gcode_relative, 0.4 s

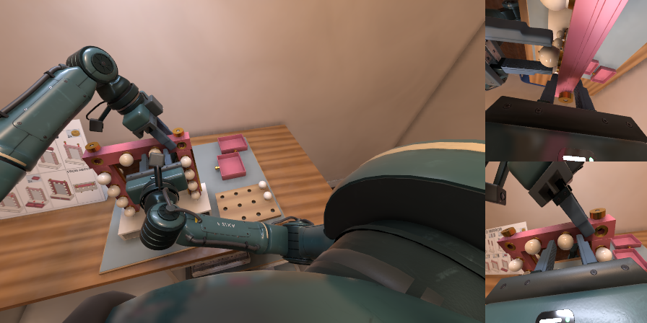R 505 -69 284, 97 -21 -8, -21 -98 0, 40. L 532 -119 297, -12 -41 -90, 96 -29 1, 31. Base. Head -35 44. Camera 95 -46 605, 59 -41 -69, -57 -82 0

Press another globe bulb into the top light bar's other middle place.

T1 G91 G1 X-44.5 Y-19.5 Z-15.1 A2.8 B7.7 C0.8 S42.8
T2 G91 G1 X1.2 Y2.3 Z14.7 A-0.1 B-0.1 C-0.1 S46.8
M100 (base) -0.4 -0.1 0.0
